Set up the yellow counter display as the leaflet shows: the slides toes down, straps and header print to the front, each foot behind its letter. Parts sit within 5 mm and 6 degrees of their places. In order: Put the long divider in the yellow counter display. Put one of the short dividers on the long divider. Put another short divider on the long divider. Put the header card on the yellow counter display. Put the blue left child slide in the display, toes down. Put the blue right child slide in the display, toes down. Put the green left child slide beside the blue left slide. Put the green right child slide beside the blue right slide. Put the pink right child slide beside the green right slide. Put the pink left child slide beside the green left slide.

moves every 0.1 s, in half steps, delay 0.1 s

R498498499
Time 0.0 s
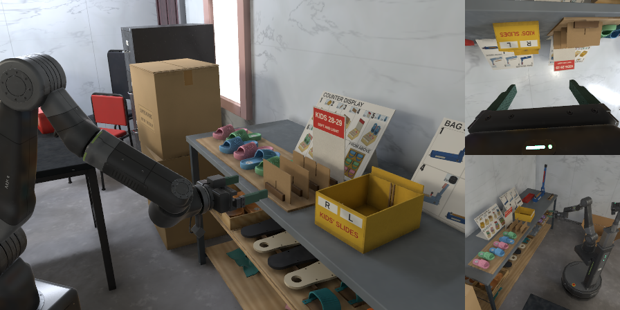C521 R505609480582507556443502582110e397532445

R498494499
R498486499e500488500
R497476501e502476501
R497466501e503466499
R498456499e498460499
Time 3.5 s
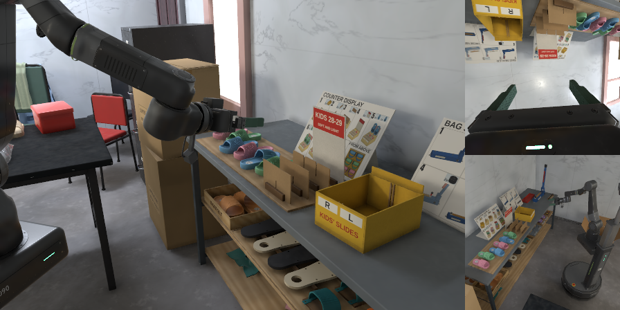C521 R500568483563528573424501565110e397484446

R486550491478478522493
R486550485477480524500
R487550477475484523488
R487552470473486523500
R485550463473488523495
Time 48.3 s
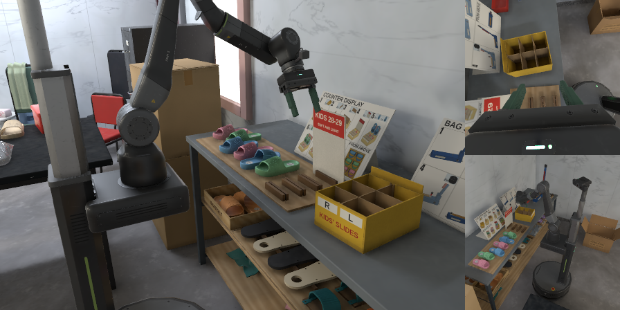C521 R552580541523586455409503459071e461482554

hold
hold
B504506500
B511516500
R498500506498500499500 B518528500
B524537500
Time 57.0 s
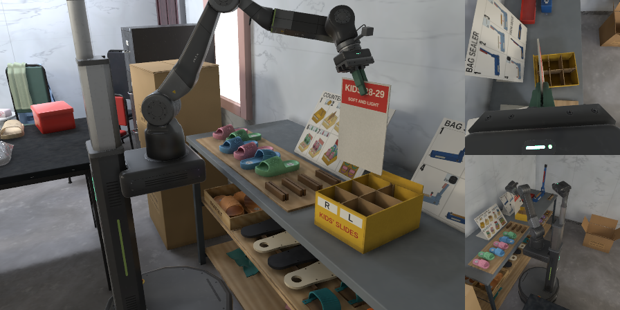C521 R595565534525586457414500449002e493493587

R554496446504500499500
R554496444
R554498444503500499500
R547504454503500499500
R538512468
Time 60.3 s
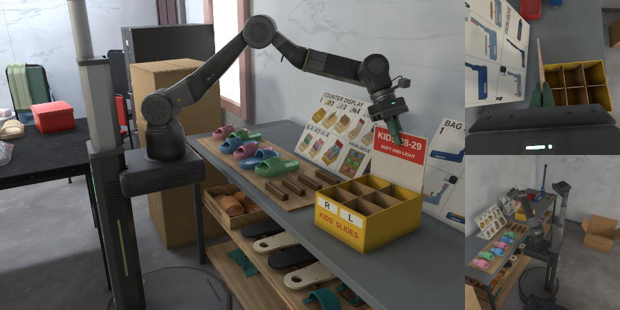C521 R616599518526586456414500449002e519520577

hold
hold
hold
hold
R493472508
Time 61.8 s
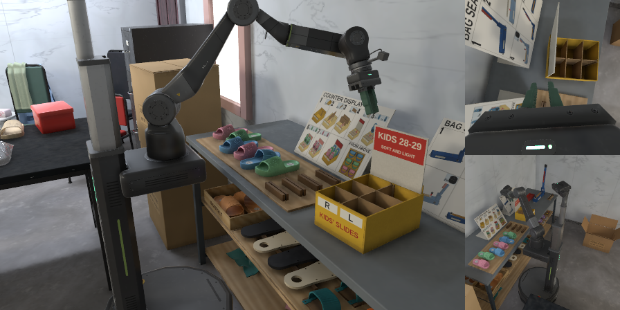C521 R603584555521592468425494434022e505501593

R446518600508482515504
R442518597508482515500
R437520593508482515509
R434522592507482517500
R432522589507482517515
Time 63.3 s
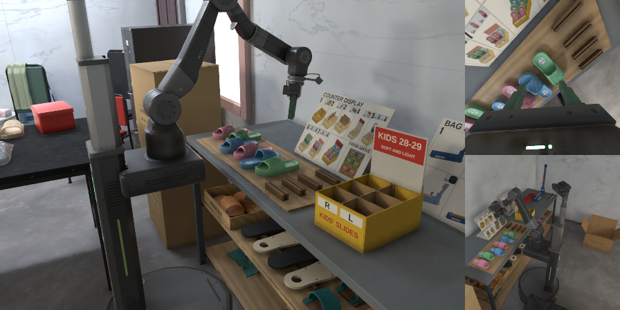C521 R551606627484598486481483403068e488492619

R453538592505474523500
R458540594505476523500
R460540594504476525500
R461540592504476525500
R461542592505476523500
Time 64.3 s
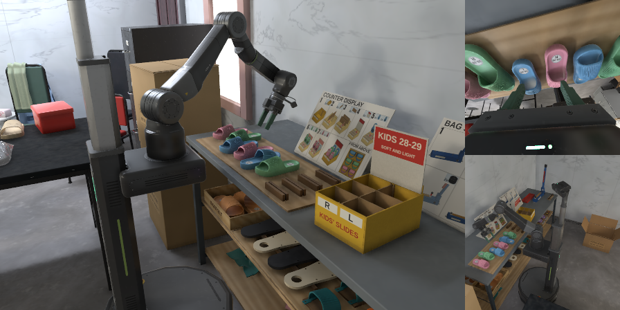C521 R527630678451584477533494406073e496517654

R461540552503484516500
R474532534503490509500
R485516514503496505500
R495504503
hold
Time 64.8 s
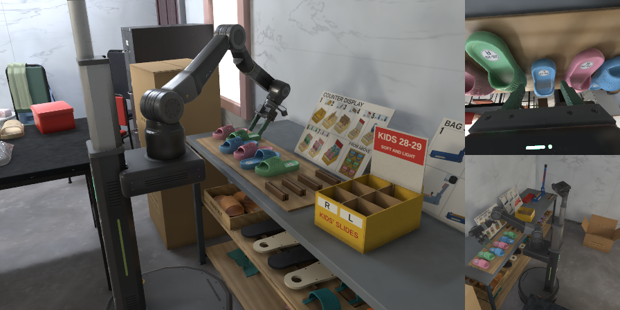C521 R520639689445579473544500410073e496529666

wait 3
R499498496
R502498494
R502498494
hold
hold
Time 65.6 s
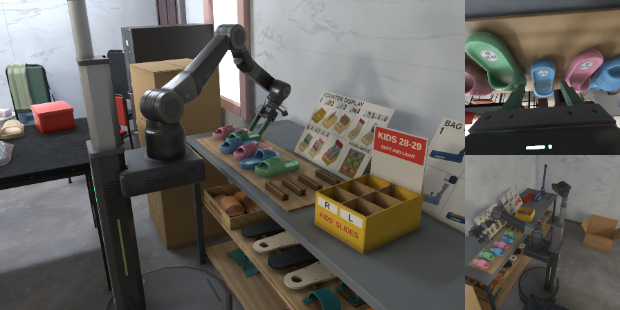C521 R520639688445579473544500410073e496529665

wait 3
R481518487
R465536478500502500500
R463546477
R470548482
R477546486
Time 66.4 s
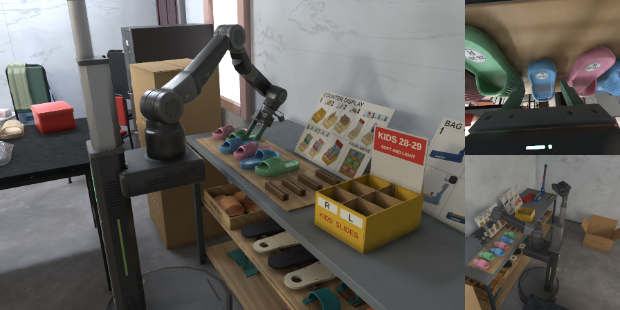C521 R515646685444579473543500410073e496530666

R486536491
R491520495
hold
R499498497
R501498498500502500464
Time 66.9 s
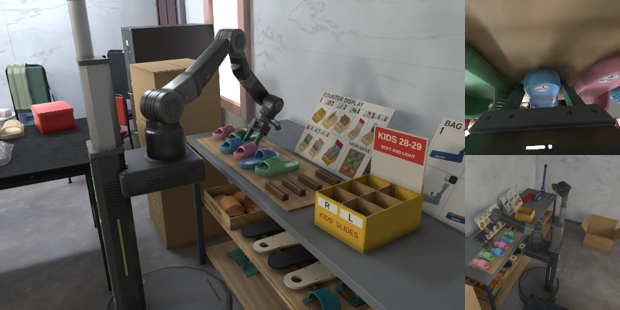C521 R511654683444579473543500410073e496533668

hold
hold
hold
R499498497
hold
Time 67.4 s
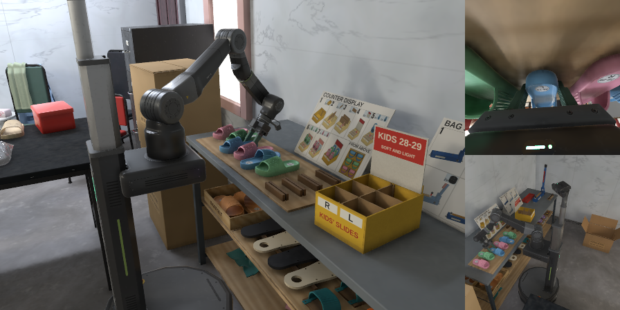C521 R511654683444579474542500409052e496533668

hold
hold
hold
hold
R499474497500500500495
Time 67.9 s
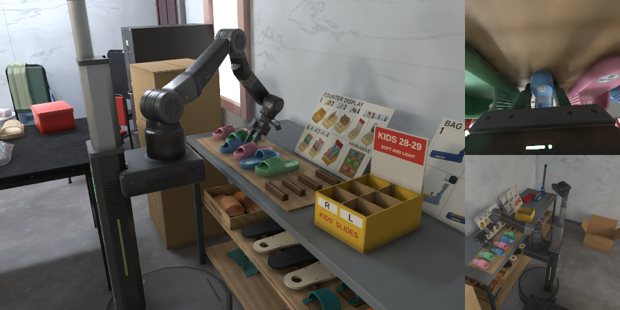C521 R511654683444579474542500409041e496533668

R499448497
R501432496503500499500
R505428491504500499500
R515420473508502501500
R525418456515504501500
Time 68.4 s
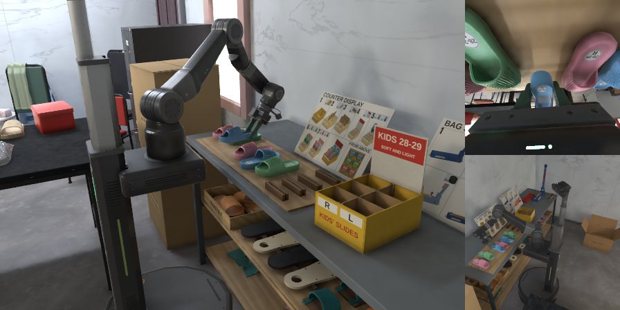C521 R513636681445580477542503409041e493520660

R532430435520504498500
R536446423522504497500
R537458415525506494500
R536468411526506492500
R533474408525506489500
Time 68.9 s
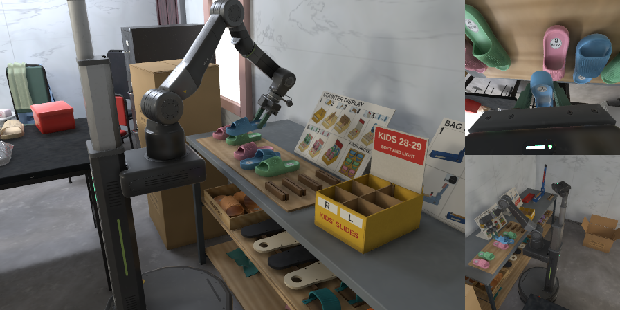C521 R523622660448585499537522410041e494504638

R534478406523506487500
R534480406524506485500
R534482406523504482500
R536482405520504479500
R540482406518506479500
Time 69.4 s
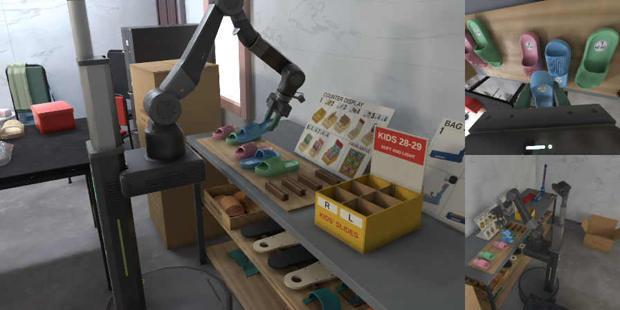C521 R533617634462590521538536415041e493494616

R543480409516506478500
R547480410512504477500
R553478412510504476500
R556478413509504478500
R558478414507504479500
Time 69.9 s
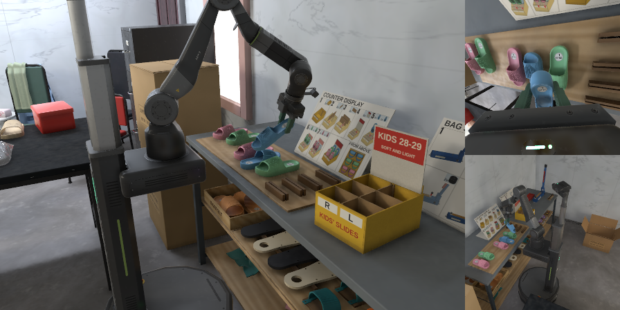C521 R545612611482592534542538417041e491491602

R556478413505504478500
R556478413503504478500
R556478413501504479500
R555478411500504481500
R553478410500504481500
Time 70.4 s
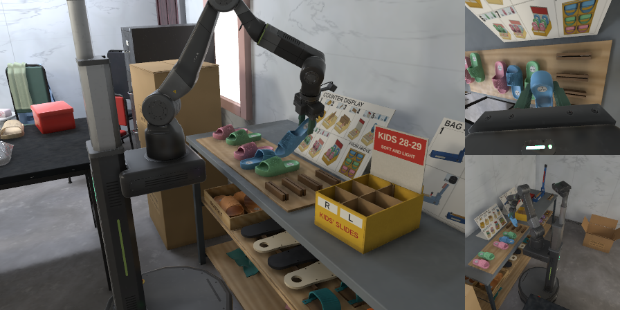C521 R564606584503593538546532417041e493493587

R549476409498504480500
R547476408496504482500
R544476407496502482500
R540476406495502484500
R535476402495504484500
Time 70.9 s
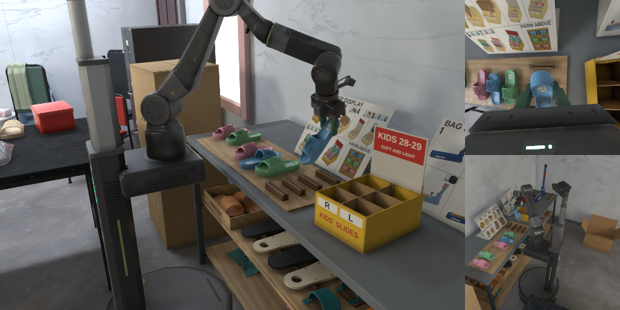C521 R577600558520592535549522415041e496496575

R531478401495504484500
R527476399495504484500
R523476398492502485500
R519476399492502485500
R515478398492504487500
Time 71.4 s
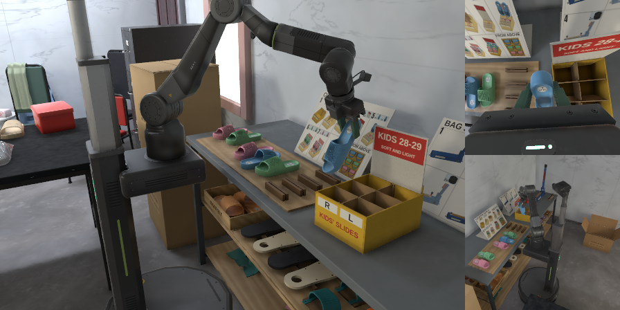C521 R585594529534589529549510413041e497501563

R511478398490504486500
R508482406492502487500
R506488426493502489500
R505494447494502494500
R501496473
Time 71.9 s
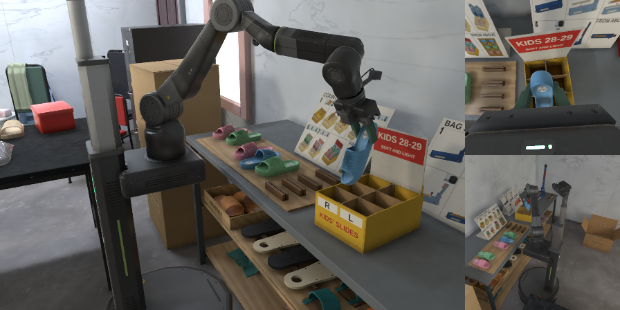C521 R588590506543587522547499412041e498507553

hold
hold
hold
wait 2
R497498503
R496498505
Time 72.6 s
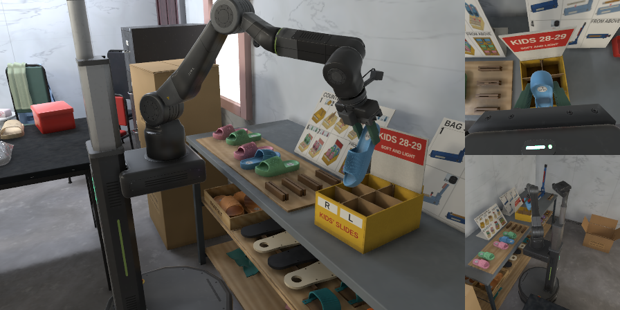C521 R588590505543588522547499412041e498507552

hold
hold
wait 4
R515496499505500491500
R535494497509500484500
R551494492512500477500
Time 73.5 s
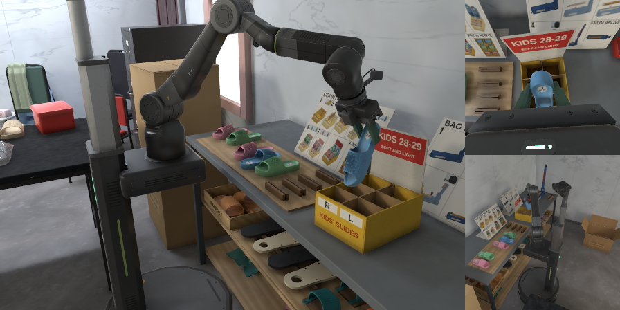C521 R589590506545586523547499412041e498507552

R562494491516500472500
R569494496516502472500
R573496503515502473500
R569506515511500480500
R559520520506500487500
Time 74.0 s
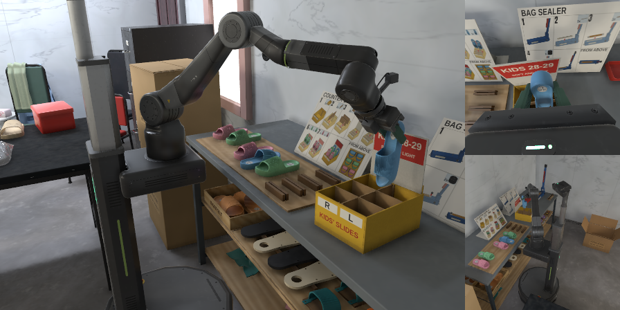C521 R609590504565568534547500411041e506521545

R537536516
R515548507
R501554503501500498500
R499554502
R499554504
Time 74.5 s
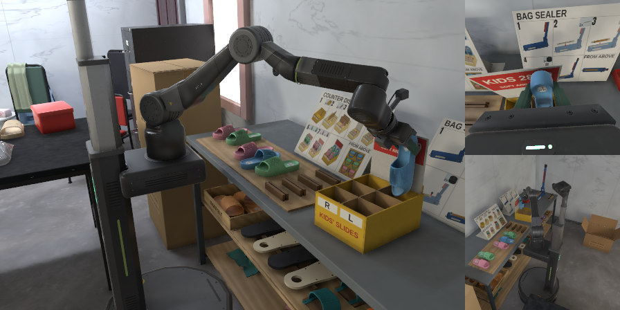C521 R616603507567565536547500412041e511529543

R499554504498500499500
R499552504
R498548506498500499500
R497542508498500499500
R500534506496500499500
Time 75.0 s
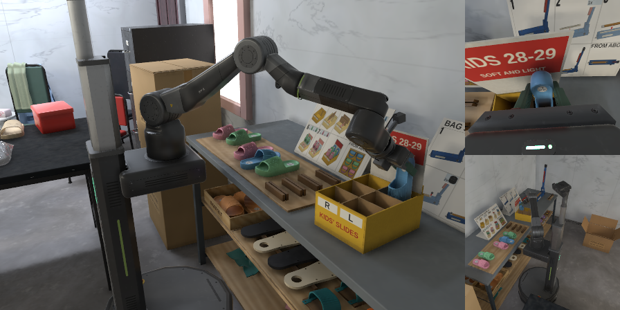C521 R617616508568565535547499412041e513534542

R498526506
R499518504499500497500
hold
hold
R497502501
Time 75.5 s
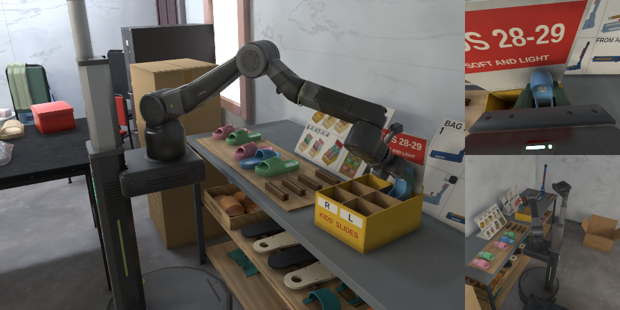C521 R617622509569564534547497412041e515537541

hold
R497502501499500502535
hold
R497502503498500499500
hold
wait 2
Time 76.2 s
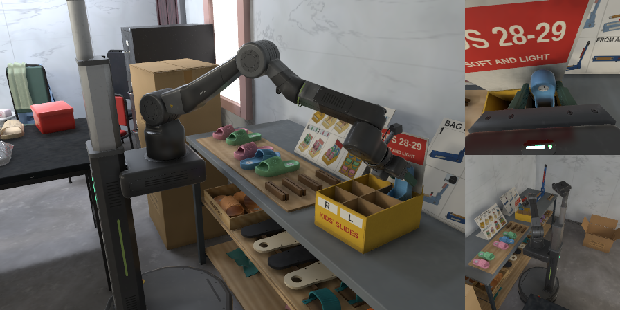C521 R617623509569564534547497412066e515537542

hold
hold
hold
hold
R489478494
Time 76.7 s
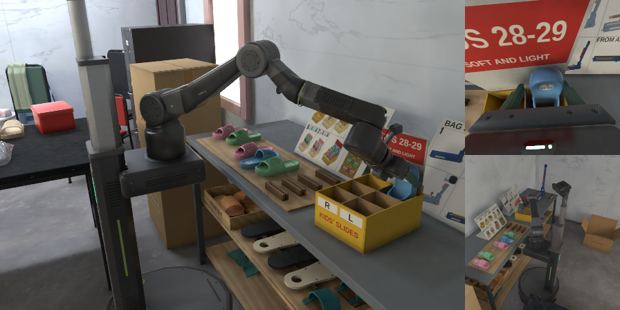C521 R617623509569565534547497412076e515537542

R481458487
R473440487
R468438494504500501500
R453456522515500507500
R438486553525502513500
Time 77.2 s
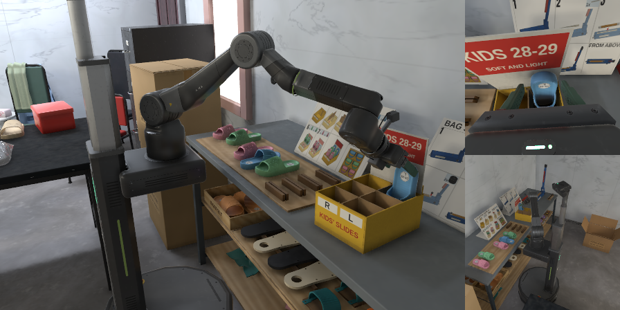C521 R611611507568564535547499411076e508526542

R430506571530504516500
R425516578532504517500
R425520580535504516500
R423520580534504518500
R423518580534506518500
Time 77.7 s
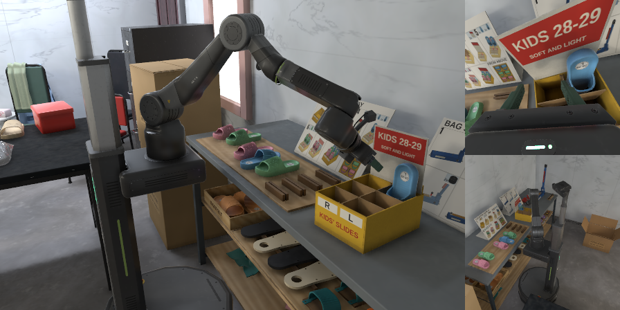C521 R592614527561561551540532414076e502516546

R423516580534506518500
R421514579532506517500
R421510579532508519500
R422508577534508520500
R424506576534508518500
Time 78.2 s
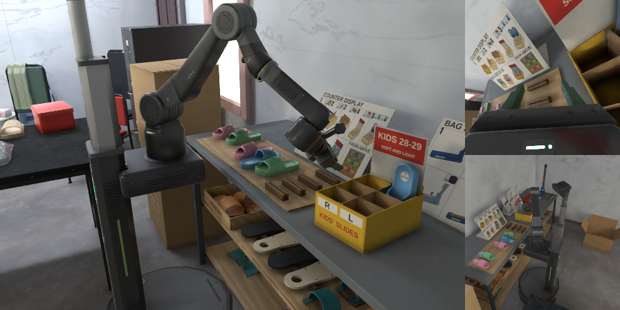C521 R571618548555553565526563427076e497509548

R424504576532510519500
R425500574532510519500
R426498570532510519500
R427498568532510519503
R430498565529512520500
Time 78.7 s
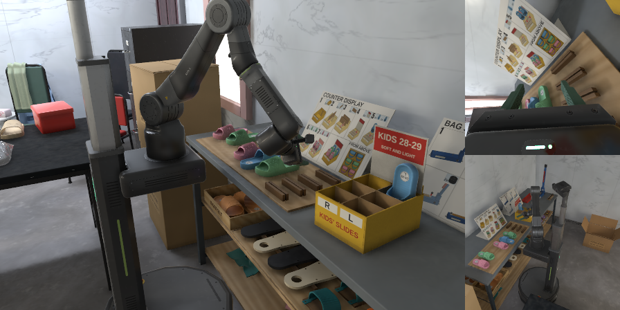C521 R551618568554541573506585448076e494506549

R431496561529512520500
R434494560529512520500
R439492558529512520500
R442492554529512520500
R445492551529514520500
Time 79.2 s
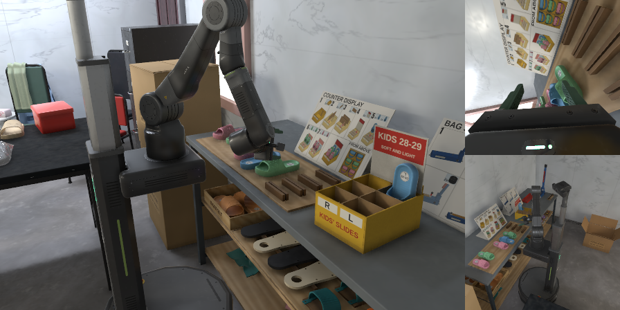C521 R534617583556532576486595471079e492505549

R450492549527514522500
R454492548527514522500
R460492546527514522500
R465492541527514522500
R468492540527514522500
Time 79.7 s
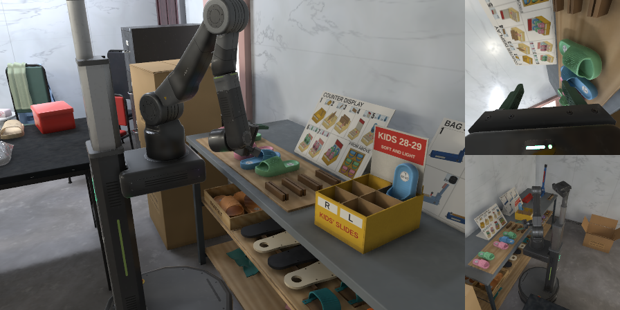C521 R520615597562523575462592503079e494508546

R471494537525516521500
R476494534524516523500
R480496534524516523500
R485498533524516523500
R487500532523516525503
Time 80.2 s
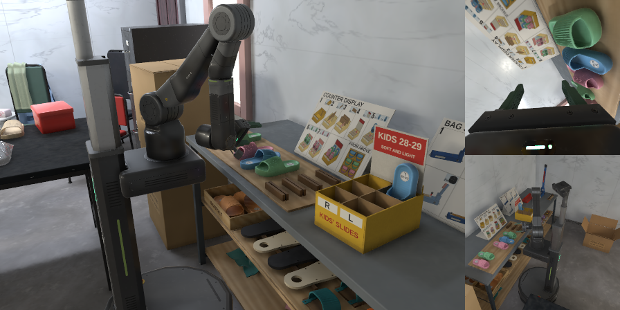C521 R514614606568520570447580528079e498512544

R489502528523516525500
R491504527521516524500
R494508525521518526500
R494510525521518526500
R494514523519518525500
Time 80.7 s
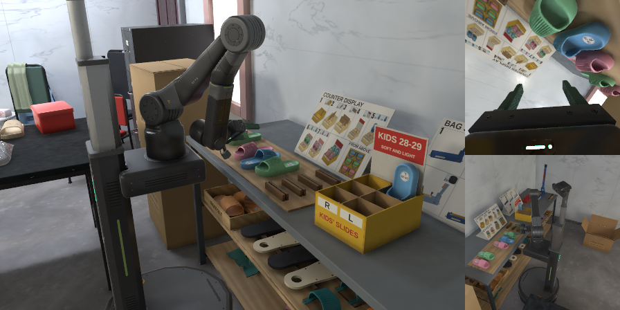C521 R512615614575524562437554555082e508522545

R495518522516518527500
R493522521516518528500
R494524519514520528500
R492528516512520527500
R488532517511520529500
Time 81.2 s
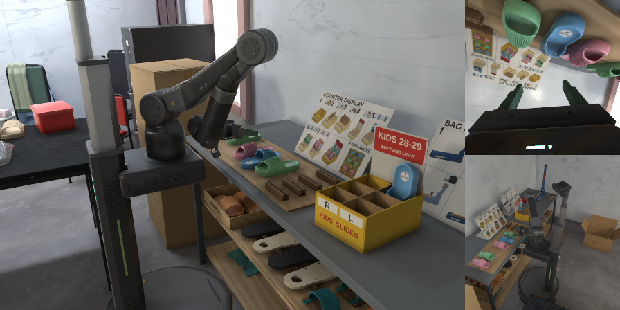C521 R511620619577534554437530572082e516530550

R485538514509520528500
R484540511508520528500
R482544509505520529500
R480544508503520528500
R484534505502514520500
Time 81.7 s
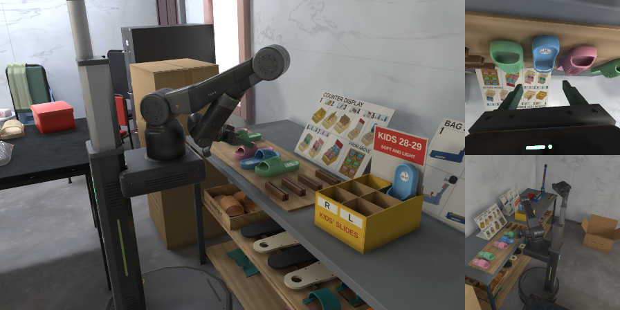C521 R507631622575551543447506585082e528543561

R491518503499506508500
hold
hold
R498498499
hold
